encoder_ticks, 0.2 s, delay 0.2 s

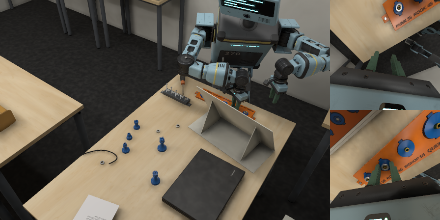R joints 119 20 -90 103 -96 89 141, 472 -35 769, 0 1 -100, -85 -53 0, 25. L joints 132 38 -89 109 -83 93 -3, 488 153 863, 0 0 -100, -97 -26 0, 34. Torso joints 282. Base. Camera 1732 -305 1898, -72 -8 -69, -11 99 0
3402,2276,1022,3221,957,3059,3657,25,3548,2482,1032,3293,1104,3106,2009,34,282,0,0,2048

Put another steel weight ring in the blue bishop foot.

3405,2276,1025,3223,961,3062,3658,34,3548,2482,1032,3293,1104,3106,2009,34,282,0,0,2048
